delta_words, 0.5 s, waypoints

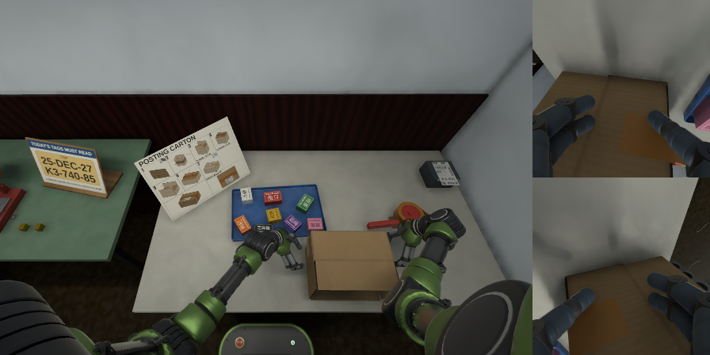R 456 923 295, -34 86 -39, 13 -37 -92, 55, tips 0 -37 146, 12 35 146, -12 35 147. L 116 924 294, 58 80 -18, 12 14 98, 55, tips 0 37 146, 12 -35 147, -12 -35 147. Base. Head 0 55. Camera 1019, 0 82 57, 100 0 0

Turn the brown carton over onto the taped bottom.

R up 1 near 4 tipaway 25 open 1t500500500i500500500m500501500 L up 1 near 2 tipaway 22 ccw 1 close 1t500500499i500500500m500499499 B500500500 E500500
